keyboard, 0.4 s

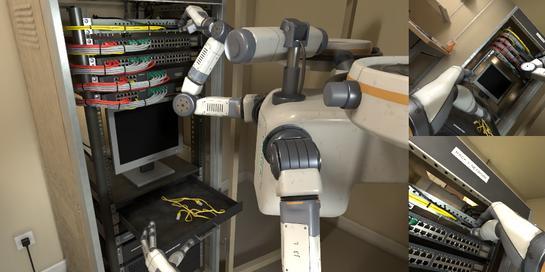R -84 22 1120, -57 42 71, -19 -91 38, 0, tips 15 38 126, 16 54 126, 7 44 75, -10 40 67, -21 39 60. L -92 549 630, 17 -10 98, 92 37 -13, 96, tips 15 12 123, 21 -106 124, 4 -106 125, -13 -107 122, -28 -104 102. Camera 765, 0 38 93, 100 0 0

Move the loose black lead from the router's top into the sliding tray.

R> d7 r1 i1 e2 j1 thumb 1 11 -6 index 2 -12 -5 middle 0 0 -3 ring 0 0 -3 little 1 1 -2
